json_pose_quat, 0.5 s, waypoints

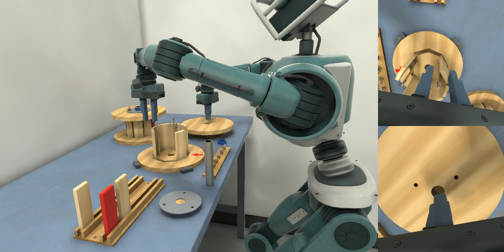R 433 -382 80, 0 0 -100, -47 -88 0, 0. L 532 40 183, 1 0 -100, 99 -14 1, 28. Base. Camera 81 904 424, 32 -91 -28, -95 -32 -5
{"right": {"position": [0.433, -0.382, 0.080], "rotation": [0.001, 0.970, -0.242, 0.000], "gripper": 0.000}, "left": {"position": [0.532, 0.040, 0.183], "rotation": [0.004, 0.756, 0.654, 0.001], "gripper": 0.028}, "base": [0.000, 0.000, 0.000]}

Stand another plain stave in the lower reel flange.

{"left": {"position": [0.484, 0.228, 0.172], "rotation": [0.003, 0.729, 0.684, 0.000]}}
